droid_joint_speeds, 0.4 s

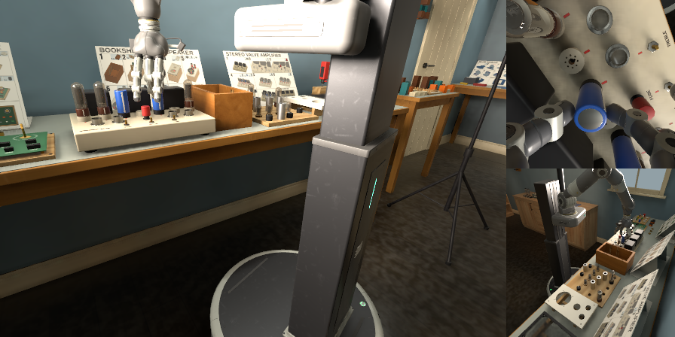R joints 24 49 49 115 -72 50 -83, 531 133 958, 2 -1 -100, -67 75 -2, 34, tips 0 -30 175, 30 96 176, 0 27 178, -30 95 176. Torso joints 886. Base. Camera -289 625 1086, 57 -71 -41, -77 -64 4

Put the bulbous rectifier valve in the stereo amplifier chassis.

[0.17, -0.23, 0.22, 0.02, 0.24, 0.19, -0.27, 0.65, 0.000, -0.016, 0.004, 0.000, 0.065, -0.041, 0.000, 0.021, 0.002, 0.000, 0.058, -0.034, 0.000, 0.000, 0.000, 0.000]
